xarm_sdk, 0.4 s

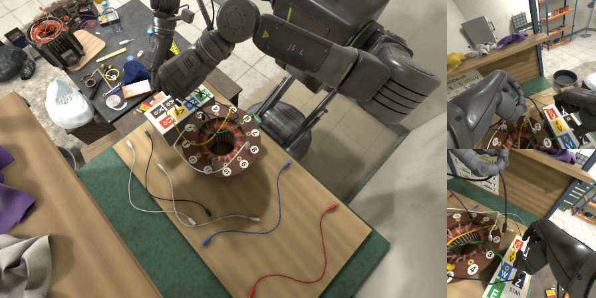R 521 -138 272, -3 34 -94, 100 9 0, 14, tips 17 27 106, 17 67 107, 6 44 74, -10 41 66, -21 39 60. L 564 -45 388, 16 -38 -91, -99 0 -17, 0, tips 18 -39 107, 19 -51 108, 7 -45 63, -10 -43 56, -22 -42 51. Base. Camera 687 294 832, -23 -29 -93, -74 67 -2
right.set_servo_cartesian([521.4, -138.0, 271.7, -180.0, -20.2, 94.9])
right.set_gripper_position(123)
right.move_thumb(17.0, 26.7, 106.3)
right.move_index(17.2, 67.3, 107.4)
right.move_middle(6.1, 43.8, 74.3)
right.move_ring(-9.7, 40.5, 66.2)
right.move_little(-21.4, 39.1, 59.6)
left.set_servo_cartesian([564.0, -44.6, 388.4, -169.4, -21.9, -94.0])
left.set_gripper_position(0)
left.move_thumb(17.7, -39.5, 107.4)
left.move_index(19.4, -51.1, 108.3)
left.move_middle(6.7, -44.7, 62.8)
left.move_ring(-10.1, -43.2, 55.7)
left.move_little(-22.0, -42.0, 50.8)
base.move(0.0, 0.0, 0.0)

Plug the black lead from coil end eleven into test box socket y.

right.set_servo_cartesian([526.7, -135.3, 271.6, -178.2, -20.3, 96.8])
right.set_gripper_position(122)
right.move_thumb(16.7, 26.6, 106.4)
right.move_index(17.1, 67.1, 107.2)
right.move_middle(6.0, 43.8, 74.4)
right.move_ring(-9.8, 40.6, 65.6)
right.move_little(-21.2, 39.1, 60.0)
left.set_servo_cartesian([564.0, -44.8, 388.5, -169.4, -21.9, -94.0])
left.move_thumb(19.8, -57.4, 95.2)
left.move_index(22.4, -35.5, 96.5)
left.move_middle(6.7, -44.0, 63.3)
left.move_ring(-10.1, -42.9, 55.7)
left.move_little(-21.4, -41.2, 51.2)
